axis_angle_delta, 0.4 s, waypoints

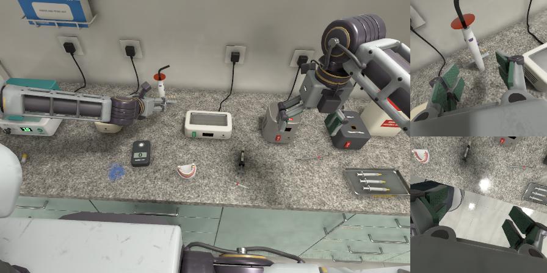R 418 -444 319, 0 0 -100, 0 -100 0, 112. L 698 8 129, 82 -19 -54, -22 -98 0, 75. Camera 11 -194 743, 65 -1 -76, 4 -100 4

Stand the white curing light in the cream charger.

right position: 0.0 0.0 0.0
left position: 5.9 -0.9 -3.2; gripper: 5.2
